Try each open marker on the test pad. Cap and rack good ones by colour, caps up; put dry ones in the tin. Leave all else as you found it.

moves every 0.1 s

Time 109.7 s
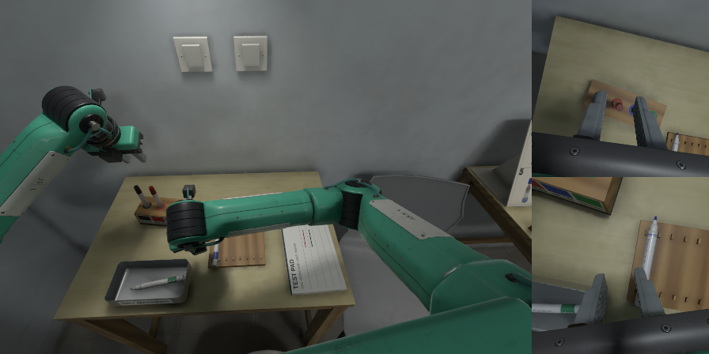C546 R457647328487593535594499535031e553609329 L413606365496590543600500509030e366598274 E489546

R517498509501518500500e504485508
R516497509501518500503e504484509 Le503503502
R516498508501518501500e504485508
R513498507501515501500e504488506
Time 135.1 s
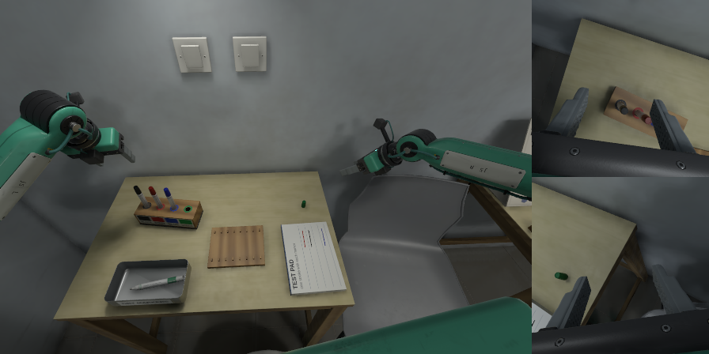C546 R569635386453578542576511564070e648570290 L397607366492590542598500519070e361597268 E489546

hold
L500499499
hold
hold
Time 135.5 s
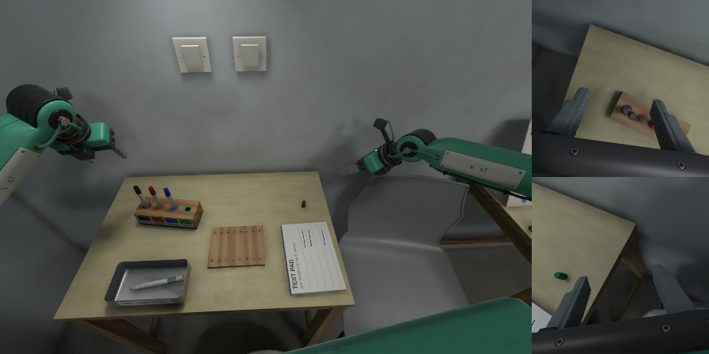C546 R569635386453578542576511564070e648570290 L394606367491590543598500520070e360596268 E489546

hold
L500500499
hold
hold
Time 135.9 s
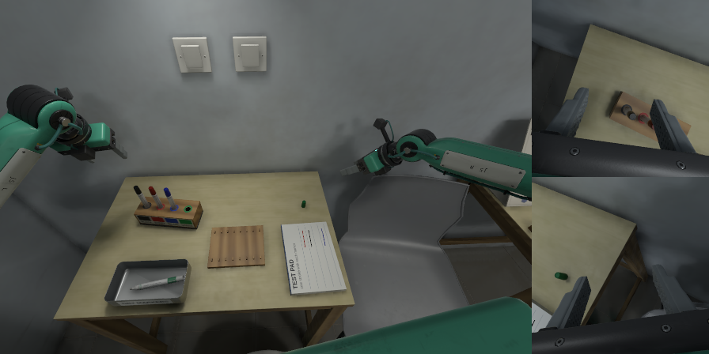C546 R569635386453578542576511564070e648570290 L394606367491590543598500520070e360596268 E489546

hold
L500499499
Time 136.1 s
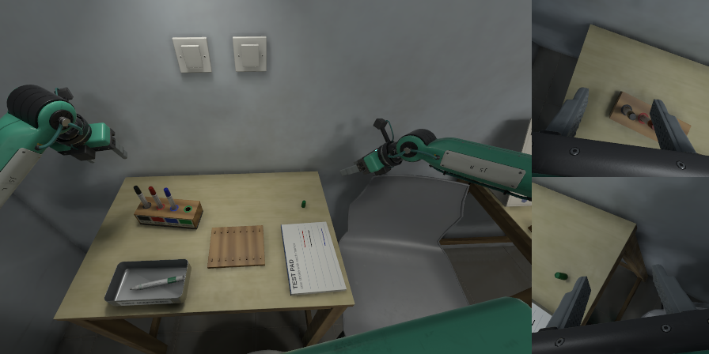C546 R569635386453578542576511564070e648570290 L394606367491590543598500520070e360596268 E489546

done
